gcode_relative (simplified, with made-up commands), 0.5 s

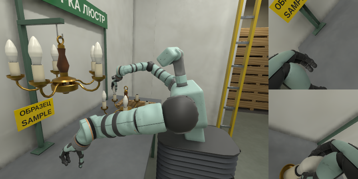R 622 -218 209, 0 1 -100, 77 -64 -1, 28, tips 13 19 104, 20 60 105, 5 59 105. L 498 482 86, 0 0 -100, -100 0 0, 45, tips 12 -10 104, 20 -68 105, 6 -68 105. Base. Camera 162 852 498, 25 -94 -24, -97 -26 2

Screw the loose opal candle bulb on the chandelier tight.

T1 G91 G1 X0.0 Y0.6 Z0.8 A0.1 B-0.4 C-30.1 S32.7
T1 M100 (thumb) -1.8 -20.0 5.0
T1 M100 (index) 1.6 12.0 2.0
T1 M100 (middle) 0.4 12.2 3.2
T2 G91 G1 X0.2 Y0.4 Z-0.3 A0.0 B0.0 C0.0 S45.3
